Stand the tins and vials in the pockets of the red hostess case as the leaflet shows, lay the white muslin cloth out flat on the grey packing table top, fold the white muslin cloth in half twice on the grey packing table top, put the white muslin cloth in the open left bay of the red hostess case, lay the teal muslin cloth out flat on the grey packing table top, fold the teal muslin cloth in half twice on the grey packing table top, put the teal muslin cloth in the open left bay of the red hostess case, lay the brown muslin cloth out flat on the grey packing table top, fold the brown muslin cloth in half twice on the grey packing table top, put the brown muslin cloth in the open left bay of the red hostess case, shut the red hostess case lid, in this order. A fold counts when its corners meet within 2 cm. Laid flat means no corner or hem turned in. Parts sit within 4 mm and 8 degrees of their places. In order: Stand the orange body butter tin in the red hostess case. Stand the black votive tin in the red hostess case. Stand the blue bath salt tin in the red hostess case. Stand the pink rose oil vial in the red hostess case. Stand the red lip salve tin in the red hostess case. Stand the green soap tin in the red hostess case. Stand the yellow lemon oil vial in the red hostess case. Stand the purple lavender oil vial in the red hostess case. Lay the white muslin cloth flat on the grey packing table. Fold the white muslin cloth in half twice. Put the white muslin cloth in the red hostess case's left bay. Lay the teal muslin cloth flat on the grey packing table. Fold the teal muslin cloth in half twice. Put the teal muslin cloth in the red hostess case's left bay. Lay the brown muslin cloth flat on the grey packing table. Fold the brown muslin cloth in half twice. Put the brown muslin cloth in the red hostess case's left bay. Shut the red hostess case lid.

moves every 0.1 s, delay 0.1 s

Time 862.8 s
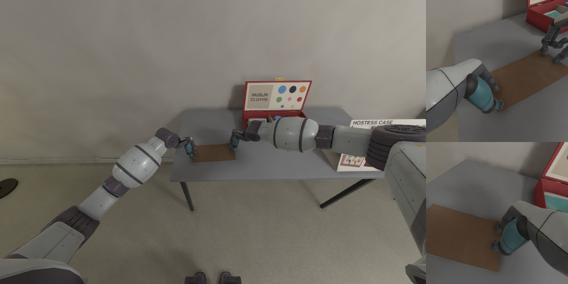C548 R535679400466592481500520598012t521535653i523581654m509554593e633576315 L478679387533592479492480402012t521466653i523420655m509446593e392632278 E500548

R502502493500500500500i499502501e505498497 L499503508499502500500
R503503490e507500495 L499502510500502501500i499495501
R503503487500500501500i499501500e508501493 L500502512500503501500i499493501
R503503485 L500502512499503500500i499493501
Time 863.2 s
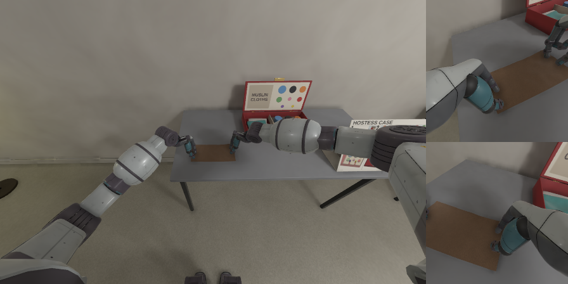C548 R536679396466592482500520598013t521535653i523582655m509554593e635575313 L477679389532592478490480403011t521466653i523422654m509446593e393631280 E500548

R503503485 L501502513499503500500i498492501
R501503484500500500500 L502502512500502500500i498493501
R500503484 L502502512500502500500
R499503483500500501500 L502502511500503500500i499493501
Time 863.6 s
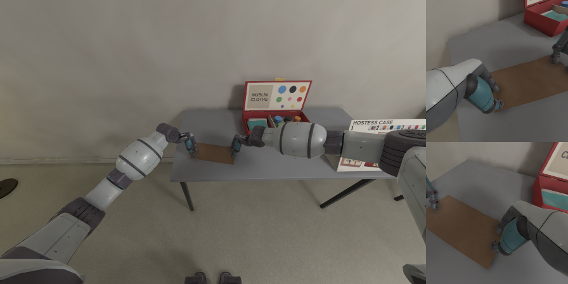C548 R537679390465592483500519598013t521535653i523582655m509554593e639576309 L478679394531592476486480403013t521466653i523420654m509446593e395630285 E500548

R499503483 L503502511500503500500
R498503483 L504502510500503500500
R498503483 L505503510499503500500i499494501
R497503482500500501500e506501493 L505503509499503500500
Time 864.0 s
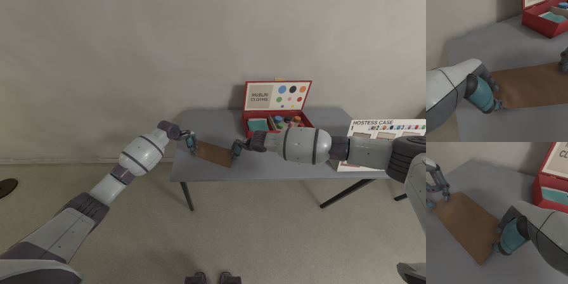C548 R536679383464592483500518598013t521535653i523582655m509554593e642577305 L479679399530592475481480404014t521466653i523417655m509446593e398629289 E500548

R496503482 L506503508500503501500
R495503482 L506503508500502501500i499495501
R495503482 L507503507499503500500
R494503482500500501500 L508503506499503500500
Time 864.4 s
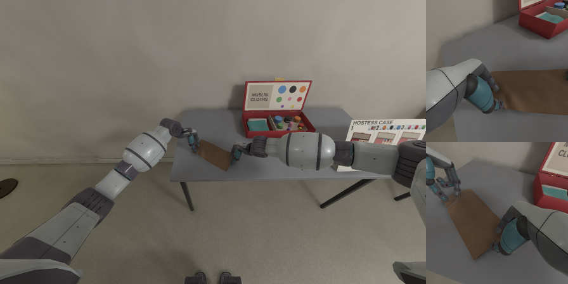C548 R535679376463592484500517599013t521535653i523582655m509554593e644578302 L481679402529592474478480405014t521466653i523418655m509446593e401628293 E500548

R494504482 L508503506500503500500
R493504482i500500499 L509503505500503500500i499496501
R492504482 L509503504499503500500
R491503482500500501500 L510503503499503500500
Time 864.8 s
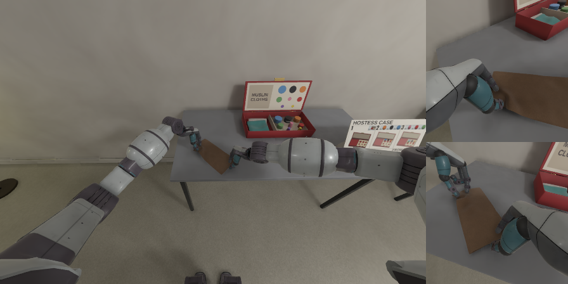C548 R533679370463592485500516599013t521535653i523582655m509554593e646581299 L483679404528592473474480406014t521466653i523418655m509446593e404627296 E500548

R491503482e501505496 L510503503
R491503483i499501501e500504498 L510503502500503501500
R490502483e499506498 L511503500500503501500i499496501
R489503483500500501500e499507497 L512503499499503500500i499497501
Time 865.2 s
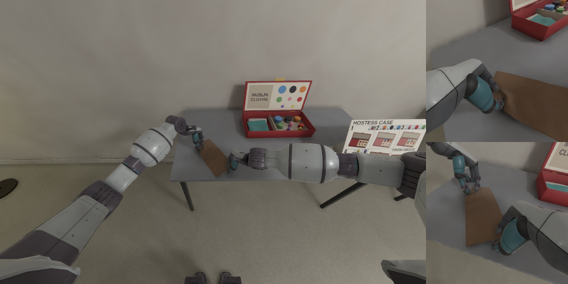C548 R528679361462591486499515599013t521535653i523581654m509554593e647583297 L487679406527592471470480407013t521466653i523418655m509446593e407627299 E500548

R489503483 L512503499499503500500
R489503483 L512503498499503500500
R488503483 L512504497499503500500e504499504
R487504484500501501500 L512504496500503500500
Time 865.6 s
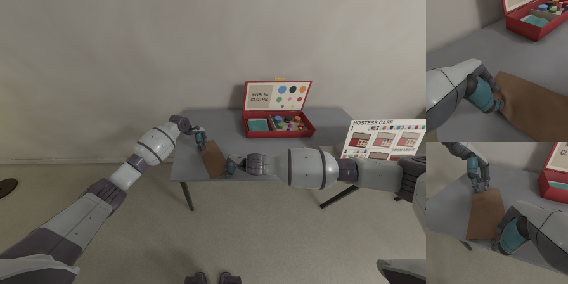C548 R525679355461591486499515599013t521535653i523581655m509554593e646586296 L492678406525592470466480408014t521466653i523418655m509446593e410627300 E500548

R487504484 L512503495500503500500i499498500
R487503484 L513503494499503500500
R488504486 L512503494499503500500
R490504488 L510503495
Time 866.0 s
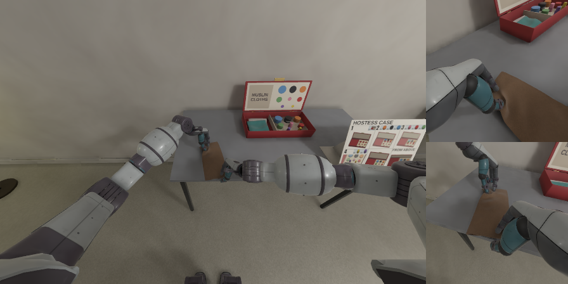C548 R519679348460591488500514599013t521535653i523581655m509554593e645590295 L497678403524592470462480410013t521466653i523418655m509446593e411627301 E500548

R492503491500500500500 L508503495499502500500
R493503492 L507503495
R494504494i499502501 L506503496
R496504496e498500502
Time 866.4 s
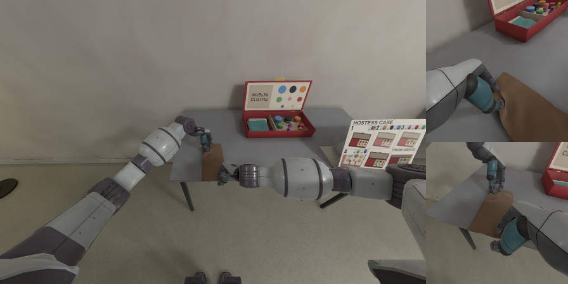C548 R515679344460591488500513599013t521535653i523581655m509554593e644593294 L500679401524592469460480411013t521466653i523419655m509446593e412627301 E500548

Re499498502 L502503499499501500500
R499504499
hold
hold
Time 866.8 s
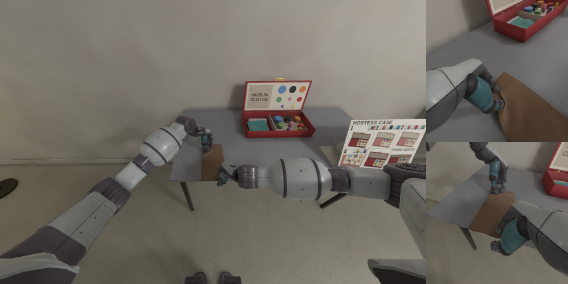C548 R514679344460591488500513599013t521535653i523581655m509554593e643593295 L501679401523592468459480411013t521466653i523419655m509446593e413627301 E500548

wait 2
Ri500502500 L501502501495501503500
L501501502491502505500i499497500
L502502504488504506500
L503502504487507506500
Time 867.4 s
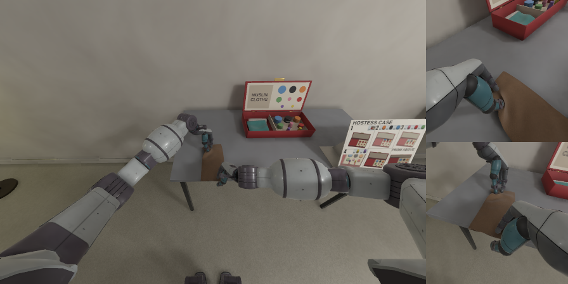C548 R514680343460591488500513599013t521535653i523581655m509554593e643593295 L501678402519590461458471414013t521466653i523418655m509446593e415625305 E500548

Ri499501500 L502501504487509507500
L502501503489511507500
L502501503491513506500
Ri499502500 L502501503493514505500
